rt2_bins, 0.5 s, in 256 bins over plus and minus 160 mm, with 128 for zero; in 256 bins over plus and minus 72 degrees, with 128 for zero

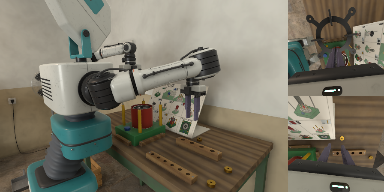R 535 -206 126, 0 0 -100, -16 -99 0, 43. L 394 121 235, -1 0 -100, 100 1 -1, 6. Base. Camera -178 -694 398, 62 76 -18, 77 -64 -3

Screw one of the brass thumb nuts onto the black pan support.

0 139 101 71 128 128 119 170 128 45 129 128 128 128 255 128 128 128
